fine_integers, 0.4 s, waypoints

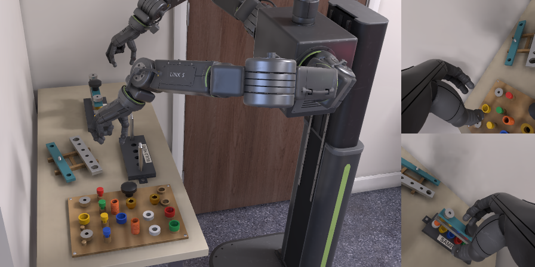R 494 -310 214, 0 0 -100, 100 0 0, 40, tips 13 13 104, 20 66 105, 5 66 105, -9 34 55, -18 32 50. L 582 127 213, 2 5 -100, -94 33 0, 35, tips 13 -16 105, 20 -63 105, 5 -63 105, -8 -34 56, -18 -33 50. Base. Camera 666 1125 856, -25 -81 -53, -96 27 4
49417,-31011,21436,22141,22237,40,4006,1271,1304,10448,1960,6557,10510,541,6582,10486,-858,3386,5541,-1775,3246,4985,58168,12691,21309,-17913,25288,496,3467,1282,-1568,10453,1962,-6297,10541,545,-6293,10517,-850,-3412,5574,-1756,-3289,5009,0,0,0

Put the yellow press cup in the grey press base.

49419,-31016,21422,22143,22239,40,4040,1283,1270,10451,1958,6577,10512,538,6602,10490,-885,3397,5537,-1713,3249,5030,65914,16872,8262,-12099,27822,679,3468,1275,-1538,10456,1958,-6249,10562,541,-6266,10532,-860,-3369,5562,-1728,-3283,5017,-4,8,-3
